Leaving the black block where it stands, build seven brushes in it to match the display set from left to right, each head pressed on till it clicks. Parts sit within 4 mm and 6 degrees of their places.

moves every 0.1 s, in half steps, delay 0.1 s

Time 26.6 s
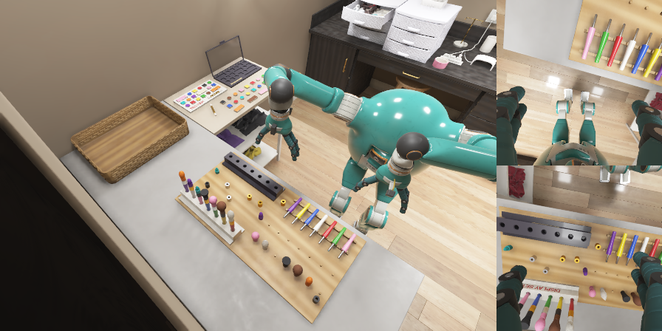C550 R520669414500600500587500451126t500425646i512574647m488574647e525641483 L600679369499600500413499549126t500575645i512426647m488426647e673634358

hold
R500494500 L500496500
R502482501e494502494 L502484501e496502495
R501468503499500502500e491496492 L501468503e496496492
R499458502e494480494 L499456502499500502500e493484496
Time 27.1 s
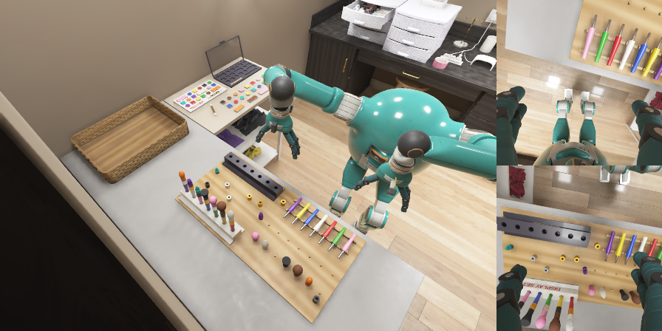C550 R520666414500600500588500452126t500425646i512574647m488574647e524641482 L600676370499600500413499549126t500575645i512426647m488426647e673634358

R501448503e501464496 L499448502e494474501
R502448501e504456498 L502448501e497468505
R502452501499500502500e506454502 L502452501498500499500e498466506
R500456500e505458503 L500456500e498466506
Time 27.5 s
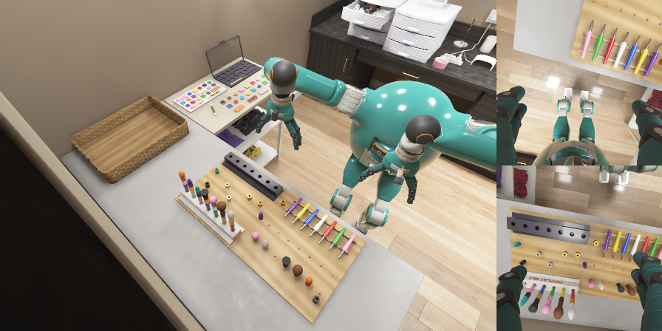C550 R521655415499600499587501452126t500425646i512574647m488574647e524634481 L600665370498600499413499549126t500575645i512426647m488426647e672629358

R499456502e503458502 L499458502e502462508
R501454503e505454503 L500456500499500502500e503458509
R502454501e508454503 L502454501e504458512
R500458500498500499500e506458502 L502458501e503460514
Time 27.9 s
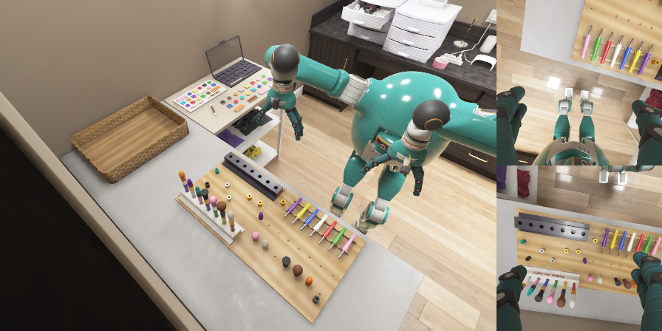C550 R521644415499600499587501451126t500425646i512574647m488574647e525623481 L600655370498600498413499549126t500575645i512426647m488426647e672620360

R500460500e506460502 L500462500e502462516
R500460500e509458501 L498460499e501460520
R498466499502500501500e510462499 L500466500e501466520
R498480496e509470497 L499482497501500498500e501474520
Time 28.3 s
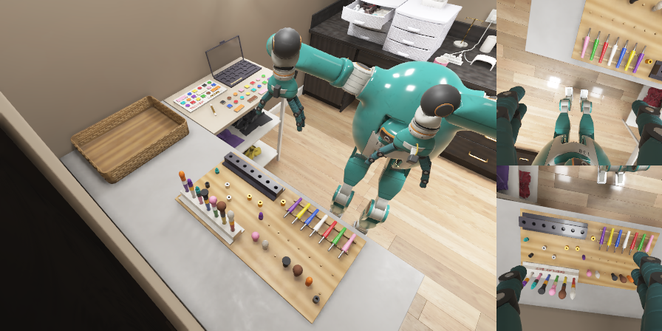C550 R521635415499600498587500451126t500425646i512574647m488574647e527614482 L600645370498600498413499549126t500575645i512426647m488426647e672611364

R497496493503500499500e508478498 L497496493503500499500e499486516
R496510495 L496510495504500498500e498504506
R498508496501500498500
hold
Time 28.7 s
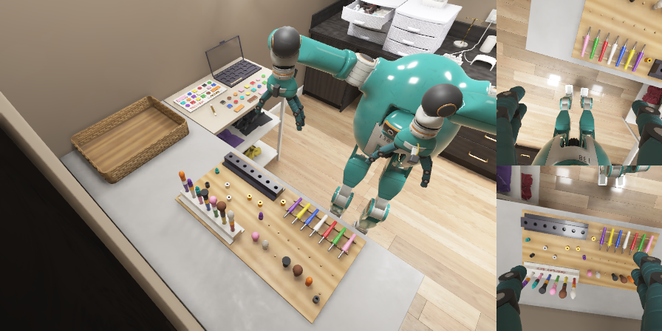C550 R520635414500600500587500451126t500425646i512574647m488574647e529609481 L600645370499600501413499549126t500575645i512426647m488426647e672608367

hold
hold
hold
B501497499
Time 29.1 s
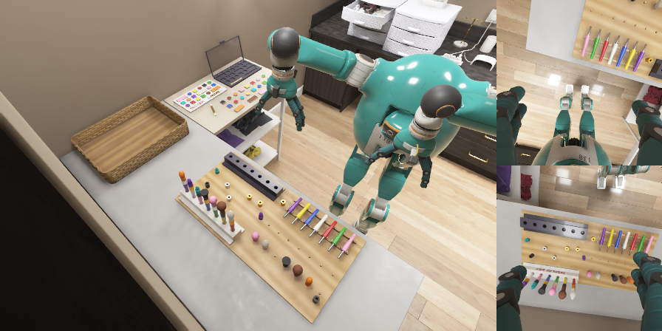C550 R520635414500600500587500452126t500425646i512574647m488574647e529609481 L600645370499600500413499549126t500575645i512426647m488426647e672609367

B502493497
B502488495
B503485494
B504481493
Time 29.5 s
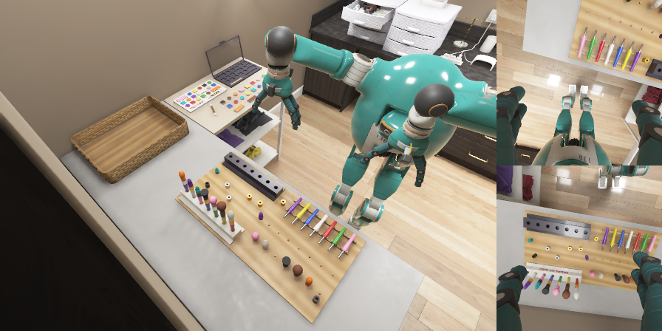C550 R516634416500600500587500451126t500425646i512574647m488574647e526609483 L595645371499600500413499550126t500575645i512426647m488426647e668608367

B504478492
B505475490
B506473489
B506470488
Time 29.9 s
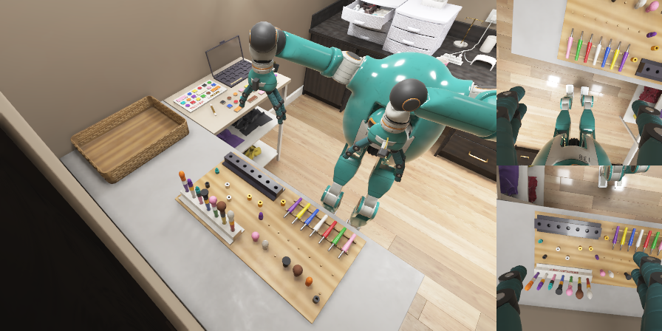C550 R505634424500600500586500448126t500425646i512574647m488574647e517609489 L583645376499600500415499552126t500575645i512426647m488426647e656608370

B506467487
B507466487
B507464486
B507463486
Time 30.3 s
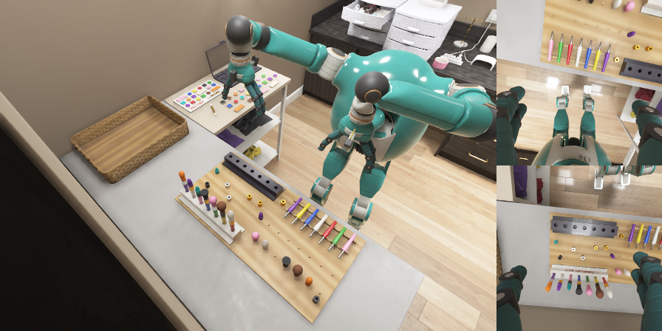C550 R489634435500600500583500445126t500425646i512574647m488574647e504609499 L565645384499600500417499555126t500575645i512426647m488426647e639608375

B508462485
B508462485
B507463485
B507463486
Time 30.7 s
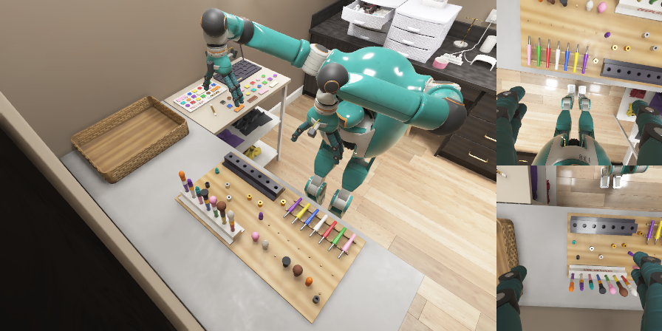C550 R471634448500600500581500441126t500425646i512574647m488574647e489609512 L544645394499600500419499559126t500575645i512426647m488426647e618608381

B507464486
B507465486
B507467487
B506469488
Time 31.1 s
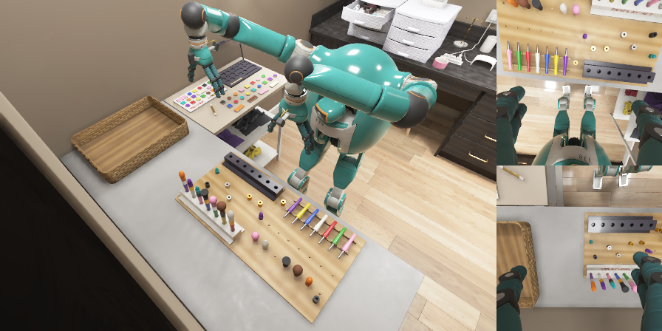C550 R455634461500600500578500438126t500425646i512574647m488574647e476609524 L526645404499600500422499563126t500575645i512426647m488426647e598608389

B506472489
B505474490
B505477491
B504481492
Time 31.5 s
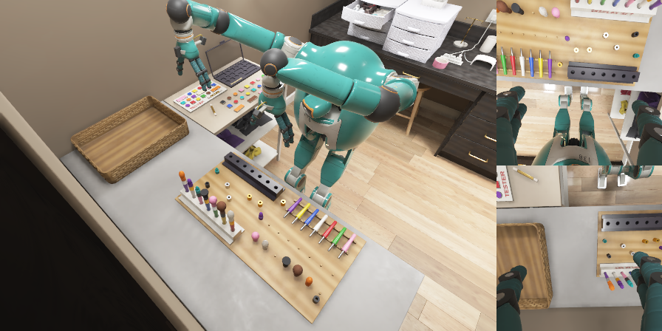C550 R443634472500600500576500435126t500425646i512574647m488574647e465609535 L512645413499600500424499565126t500575645i512426647m488426647e583608395

B503484494
B502488495
B502492497
B501495498
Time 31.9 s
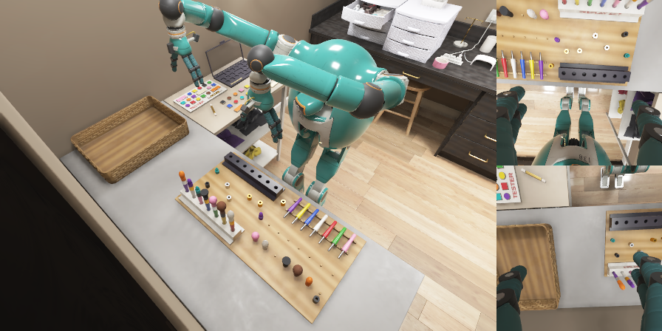C550 R436634478500600500575500434126t500425646i512574647m488574647e459609541 L504645417499600500425500567126t500575645i512426647m488426647e574608399

hold
hold
hold
E507496
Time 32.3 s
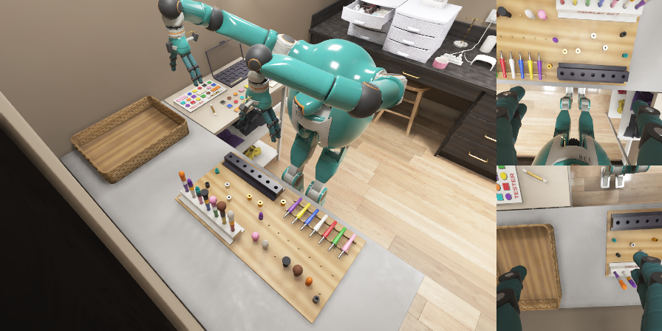C550 R436634479500600500575500434126t500425646i512574647m488574647e458609542 L504645418499600500426499567126t500575645i512426647m488426647e573608399

E529485
E560470
E585458
E592454
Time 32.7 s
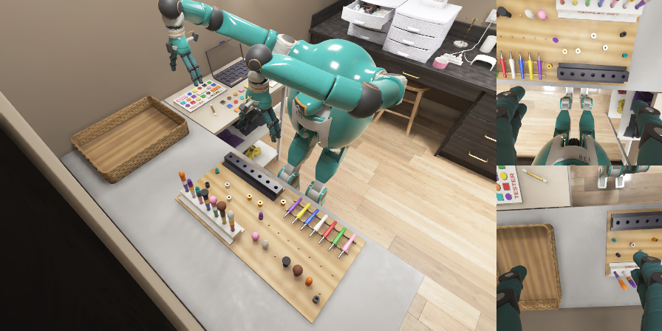C550 R436634479500600500575500434126t500425646i512574647m488574647e458609542 L503645418499600500426499567126t500575645i512426647m488426647e573608399

E577461
E548476
hold
hold
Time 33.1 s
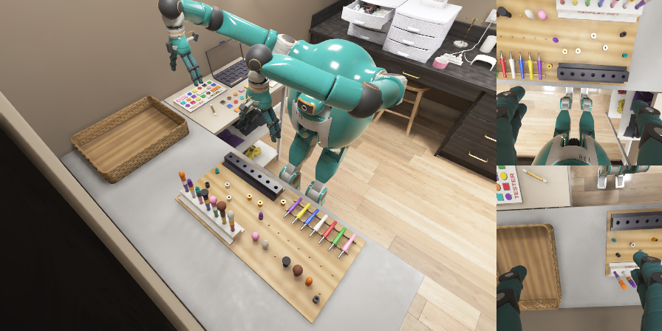C550 R436634479500600500575500434126t500425646i512574647m488574647e458609542 L503645418499600500425499567126t500575645i512426647m488426647e573608399

hold
hold
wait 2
R494522521e503500527 L515528490500500497500t500494500i500506500m500506500e518500487
R487544543e505506554 L530558479500500494500t500488500i500512500m500512500e532508472
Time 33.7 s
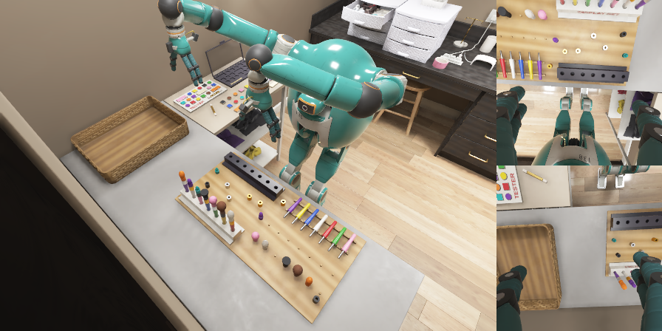C550 R436634479500600500575500434126t500425646i512574647m488574647e458609542 L503645418499600500426499567126t500575645i512426647m488426647e573608399

R484556557 L540576473500500494500t500488500i500511500m500511500
R483562563 L543586470500500494500t500491500i500511500m500511500
R482564564 L543588467502500493500t500493500i500511500m500511500
R482562561 L546590468502500493500t500495500i500511500m500511500
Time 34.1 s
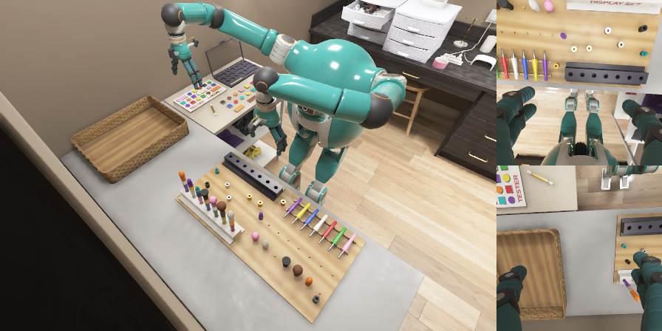C550 R432646490500600500575500434126t500425646i512574647m488574647e460612556 L511661412503600500426502567105t500562646i512439647m488439647e580613392

R485552553 L546590468502500493500t500495500i500511500m500511500
R489538539 L545590469502500493500t500494500i500511500m500511500
R494520521 L545590469501500492500t500492500i500511500m500511500
L545590466501498492500t500491500i500511500m500511500
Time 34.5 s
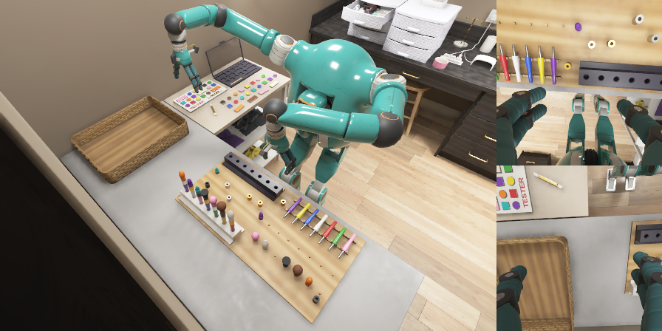C550 R429657502500600500575500433126t500425646i512574647m488574647e463616567 L521681405509600502426505567085t500555646i512453647m488453647e588624384

L545590469500498494500t500491500i500512500m500512500e532536482
R499500498 L545590469500500494500t500491500i500512500m500512500e531544484
L545588469502500493500t500492500i500512500m500512500e528552486
L542588471502500493500t500491500i500513500m500513500
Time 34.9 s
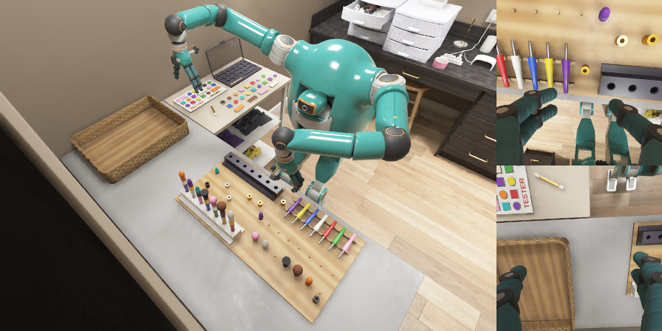C550 R429658502500600500575500434126t500425646i512574647m488574647e463616568 L531701398514599502426509566060t500544646i512467647m488467647e595633380

L533576477499500496500t500489500i500512500m500512500
L525564483499500496500t500488499i500506499m500506499
L513536491t500487499i500504499m500504499
Lt500487500i500502500m500502500
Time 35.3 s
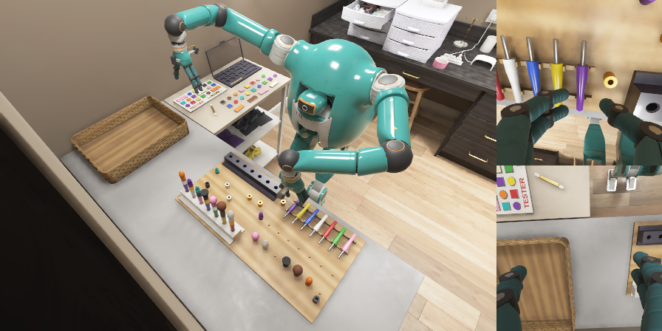C550 R429658502500600500575500434126t500425646i512574647m488574647e463616567 L539718392518598502426512566035t500532646i512480647m488480647e599642378

Lt500490497i500509497m500509497
Lt500498500i500501500m500501500
Lt500491497i500506498m500506498
Lt500479492i500514495m500514495
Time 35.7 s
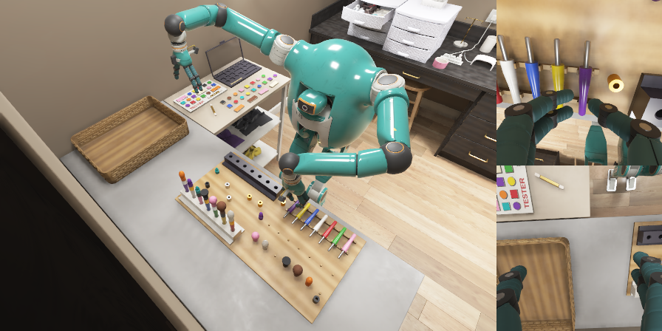C550 R429658502500600500575500434126t500425646i512574647m488574647e463616568 L539719392519598502426513566017t500519644i512486645m488486645e600643378

L497510500t500497499i500501500m500501500
L493528498500500503500t500508504i500492503m500492503
L492540497
L496536498501500502500
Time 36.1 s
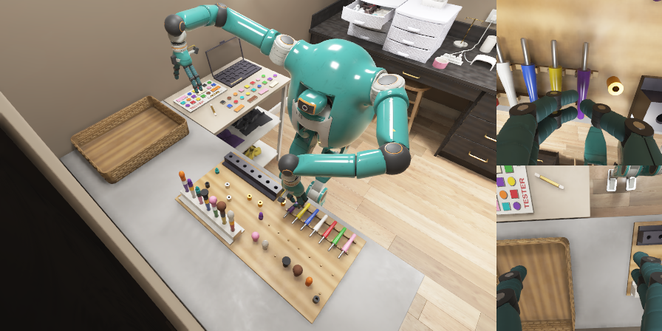C550 R429658502500600500575500434126t500425646i512574647m488574647e463616567 L539722392518598502426512566007t500513643i512488645m488488645e599645378

L500524500t500496500i500504500m500504500
L502512499t500495500i500505500m500505500
Lt500495500i500505500m500505500
Lt500501500i500500499m500505500
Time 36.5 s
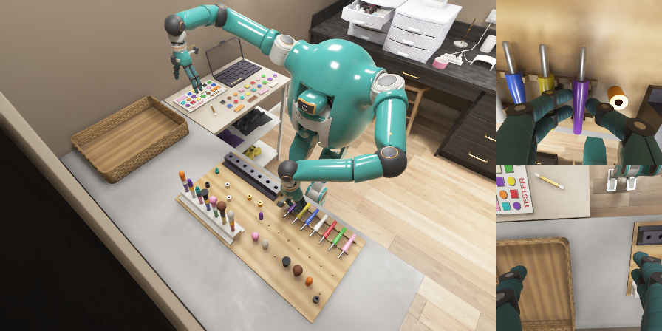C550 R429658502500600500575500434126t500425646i512574647m488574647e463616567 L538728392517598503426511566013t500515646i512485647m488486647e598648379

Lt500495498i500505498m500503499
Lt500487494i500511496m500509496
Lt500479490i500516493m500514493
L500486500501500502500t500479489i500517493m500515493
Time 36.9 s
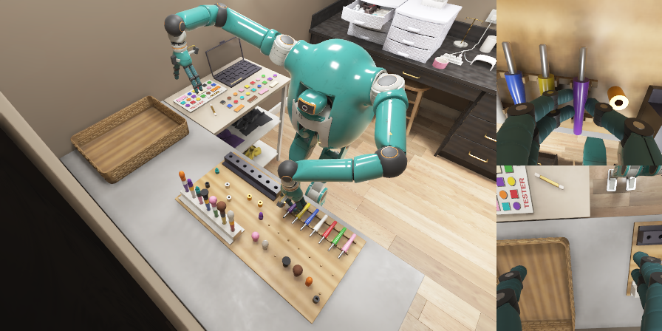C550 R429658502500600500575500434126t500425646i512574647m488574647e463616567 L538728392517598503426511566010t500514645i512486646m488488646e598648379

L498464501507502505500t500479490
L496454501516506510500
L495462504525510513500
L492472507529512517500t500480490
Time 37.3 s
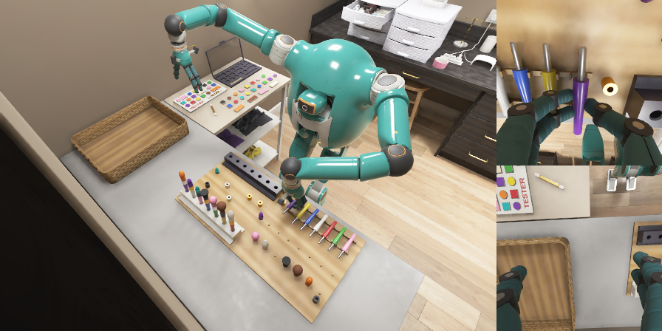C550 R429658502500600500575500434126t500425646i512574647m488574647e463616568 L537720392512599511428502569009t500514645i512486646m488488646e601645378

L488478508531512520500
L488482511530512522500
L486484512527512524500
L485486513527510524500
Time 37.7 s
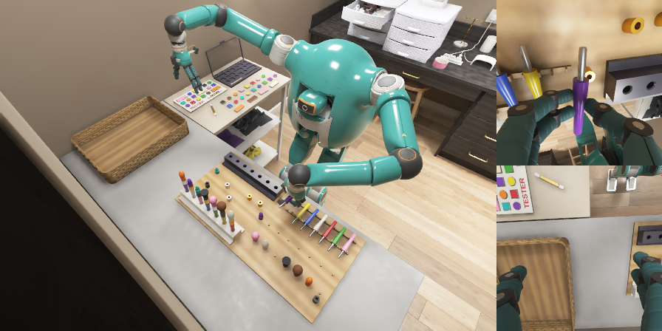C550 R429658502500600500575500434126t500425646i512574647m488574647e463616567 L535715395499595532437475573009t500514645i512486646m488488646e608647377

L483488515527508524500
L482488516524508527500
L482490516522508528500
L483492517522508528500
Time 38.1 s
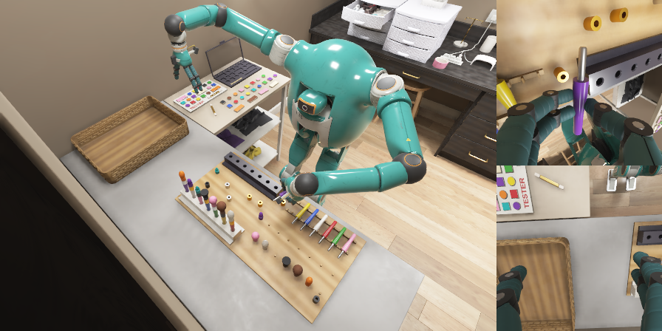C550 R429658502500600500575500434126t500425646i512574647m488574647e463616568 L531713398486587548447453571009t500514645i512486646m488488646e613652376

L482494519524506530500
L482494519522504531500
L480494520519502531500
L480494520519500531500
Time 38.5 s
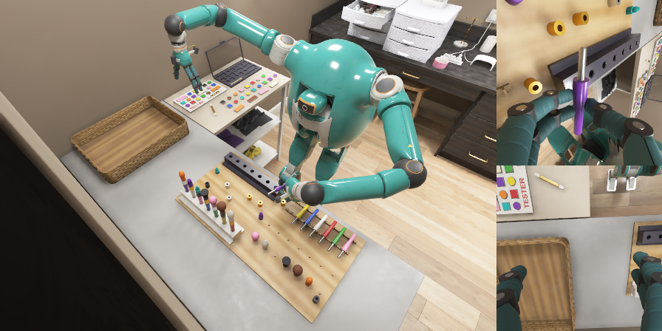C550 R429658502500600500575500434126t500425646i512574647m488574647e463616568 L526710403469570564466429562009t500514645i512486646m488488646e617660377

L479494521518500532500e516536510
L479496521518498532500e515538511
L477496523518496532500
L477498525516494534500
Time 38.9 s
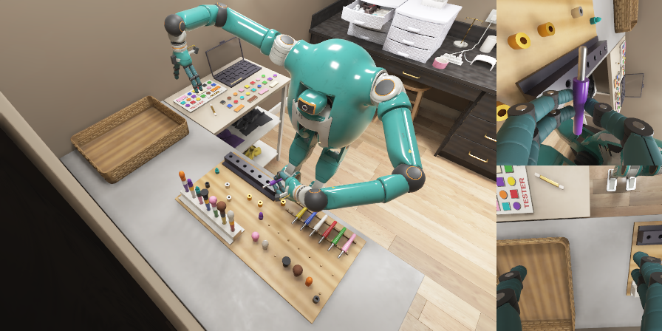C550 R429658502500600500575500434126t500425646i512574647m488574647e463616568 L521709408453551572485415551009t500514645i512486646m488488646e621668379

L476496527516492534500
L474496528516490534500
L473496529515488532500
L471496531514486531500
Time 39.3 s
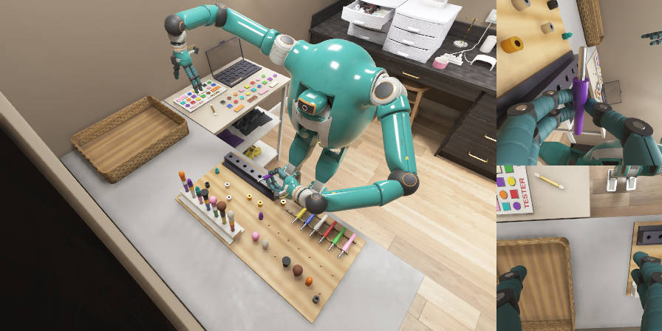C550 R429658502500600500575500434126t500425646i512574647m488574647e463616567 L515707413438528573505408540009t500514645i512486646m488488646e624680384

L468494533514484531500
L465494536515480529500
L462494541514476528500
L456492547511474525500
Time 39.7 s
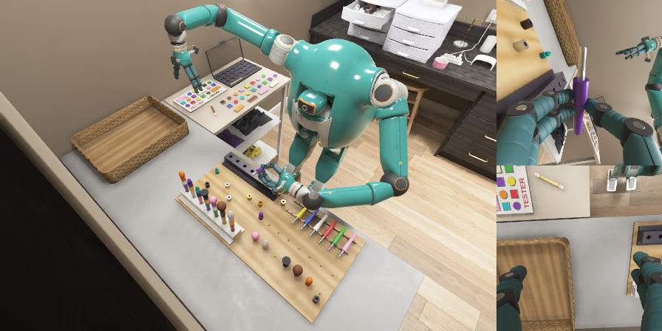C550 R429658502500600500575500434126t500425646i512574647m488574647e463616568 L508705421425505566521407531009t500514645i512486646m488488646e625694393

L450488552509472522500
L444486557505470517500
L439486564499470514500
L442486559488474513500
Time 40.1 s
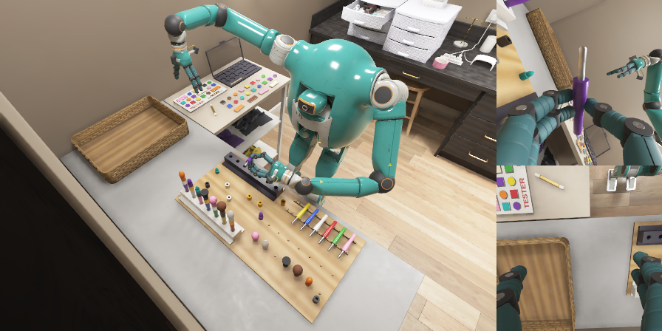C550 R429658502500600500575500434126t500425646i512574647m488574647e463616567 L496702432413490548529410532009t500514645i512486646m488488646e622708405

L453490547475484511500
L465492536466492506500
L471494528464494505500
L474496522464496505500
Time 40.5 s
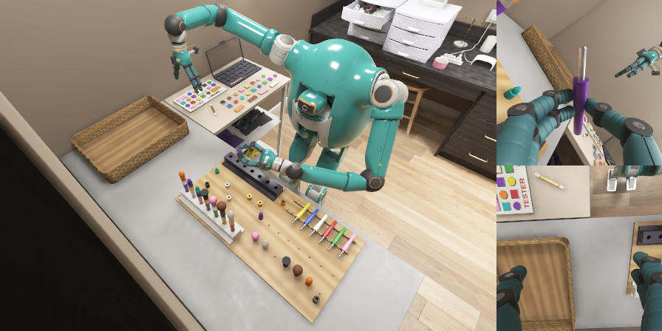C550 R429658502500600500575500434126t500425646i512574647m488574647e463616567 L486700442409492540531421553009t500514645i512486646m488488646e614709408

L476498524463500503500
L476498521461500505500
L479500518463500506500
L480502520464502505500e450434461
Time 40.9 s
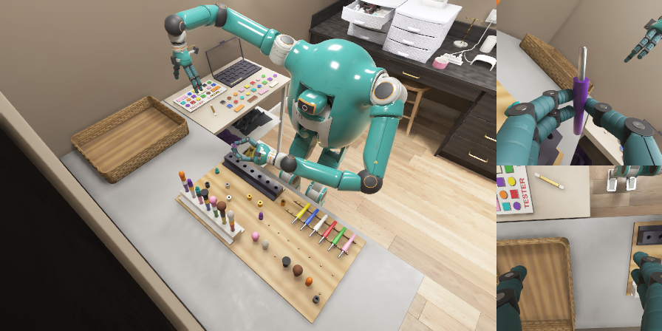C550 R429658502500600500575500434126t500425646i512574647m488574647e463616568 L480700447408499540533440573009t500514645i512486646m488488646e605697398

L479502518463502506500e447430467
L480504517463500506500e446428475
L482506516463500506500
L485512513464500505500
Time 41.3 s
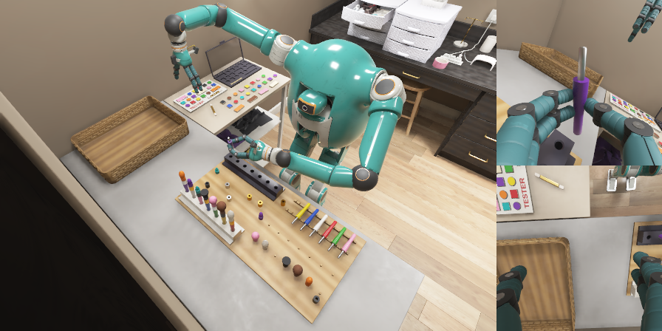C550 R429658502500600500575500434126t500425646i512574647m488574647e463616568 L476700451408505540536465587009t500514645i512486646m488488646e594683391

L488518511464498505500
L491520508463496506500
L497522505466496506500
L501518502474498504500
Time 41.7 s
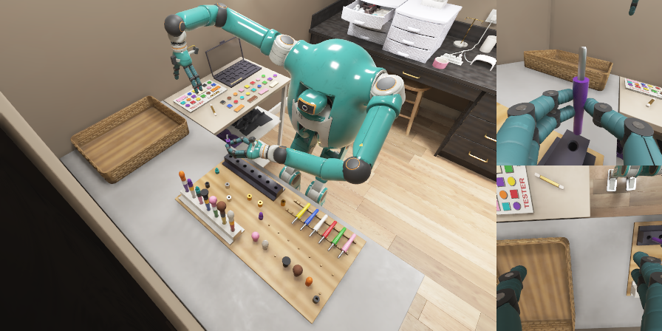C550 R429658502500600500575500434126t500425646i512574647m488574647e463616567 L474704453408511536535488593009t500514645i512486646m488488646e584671390

L501510502489498502500
L500502500
hold
hold
L503510503499500498500
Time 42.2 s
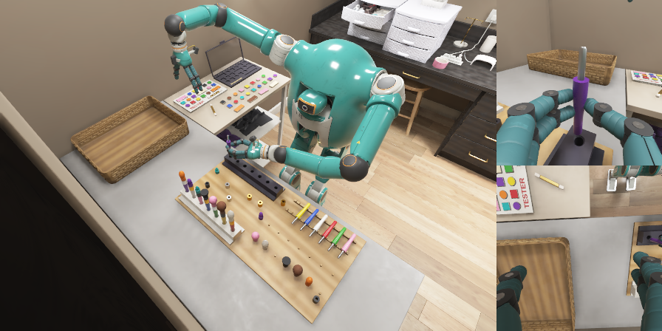C550 R429658502500600500575500434126t500425646i512574647m488574647e463616567 L474706454407513533534500594009t500514645i512486646m488488646e581669391

L505520503497500500500
L504522502
L501520502
L500524500
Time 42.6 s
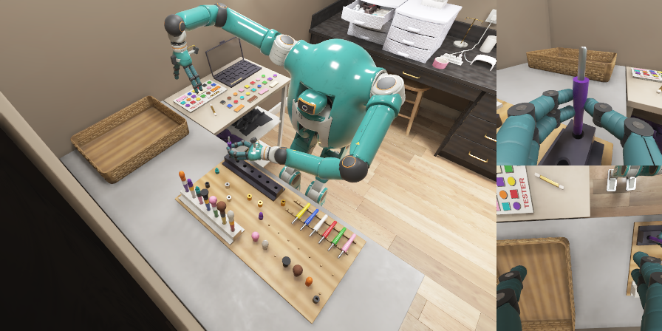C550 R429658502500600500575500434126t500425646i512574647m488574647e463616567 L474710454407513533534501594009t500514645i512486646m488488646e582671391

L501532502
L500530500
L500522500t500485494i500513496m500512495
L500512500t500495498i500504498m500504498
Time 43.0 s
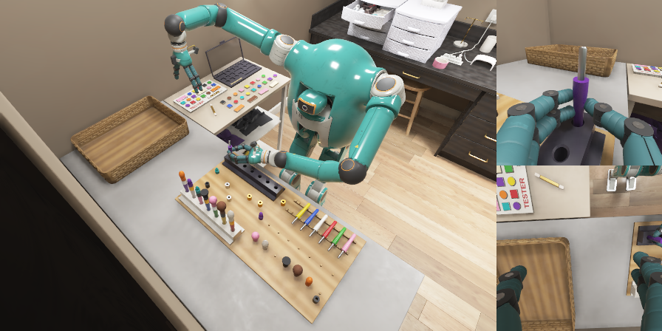C550 R429658502500600500575500434126t500425646i512574647m488574647e463616567 L475716454407513533534501594009t500514645i512486646m488488646e583676393

Lt500501500i500499500m500499500
Lt500502500i500498500m500498500
Lt500503500i500497500m500497500
Lt500504500i500496500m500496500
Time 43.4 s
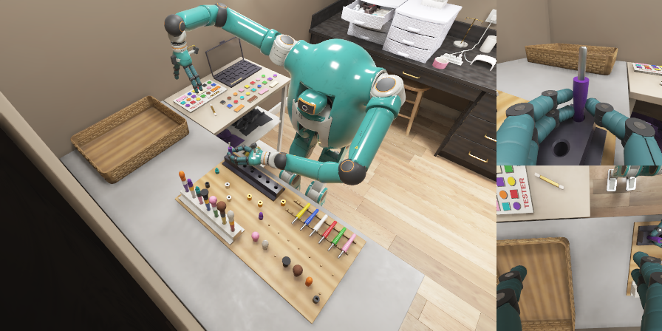C550 R429658502500600500575500434126t500425646i512574647m488574647e463616568 L475717454407513533534501594014t500516645i512484647m488486646e583678394

Lt500504500i500496500m500495500
Li500498500m500496500
L506498498i500499500m500497500
L530486489502502499500
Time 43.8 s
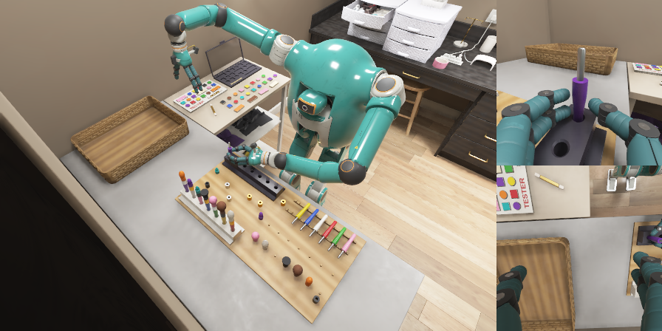C550 R429658502500600500575500434126t500425646i512574647m488574647e463616567 L475717454407513533534501594021t500520645i512481647m488482646e583678394

L555474475506504495500t500499500i500501500m500501500
L565470456512508487500t500493498i500505499m500505499
L566474442518510479500t500499500i500501500m500501500
L568484432519510473500t500492497i500507498m500506498
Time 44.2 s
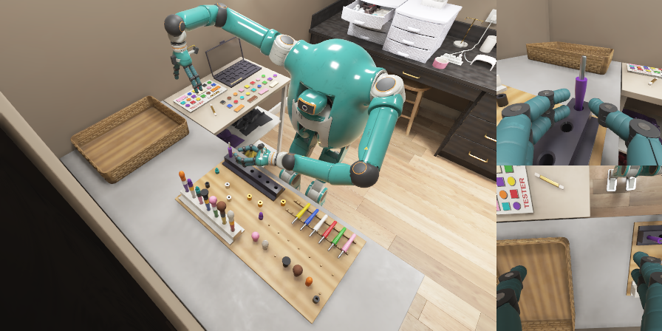C550 R429658502500600500575500434126t500425646i512574647m488574647e463616568 L483714450408515536536497593022t500520645i512481647m488481646e592672386

L571494427515508468500t500502501i500499500m500499500
L571498424511506467500m500498501
L571498427505504466500
L568500432501504465500
